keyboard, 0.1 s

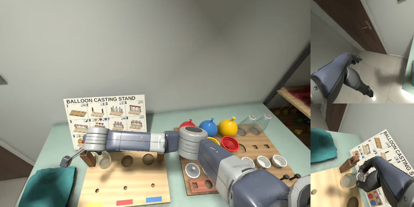R -260 574 290, 3 100 1, -71 1 71, 24, tips 15 25 125, 24 63 125, 6 64 125, -10 43 56, -22 42 51. L -691 301 -45, 1 100 0, 87 0 -49, 96, tips 15 12 123, 21 -106 124, 4 -106 125, -13 -107 122, -28 -104 102. Base. Camera 1545, 0 70 71, 100 0 0

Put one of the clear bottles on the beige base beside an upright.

R> x15
